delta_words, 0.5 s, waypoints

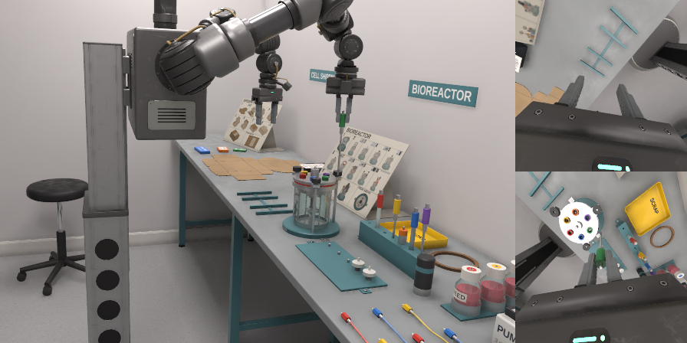R 264 182 1454, 1 100 0, 100 -1 -9, 16. L 42 245 1784, 0 100 0, -76 0 -65, 60. Base. Camera 552, 1 24 97, 100 -5 0

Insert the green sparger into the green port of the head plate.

R left 35 down 4 away 17 ccw 7 tipleft 1 close 9 L right 0 tipaway 0 B500500500
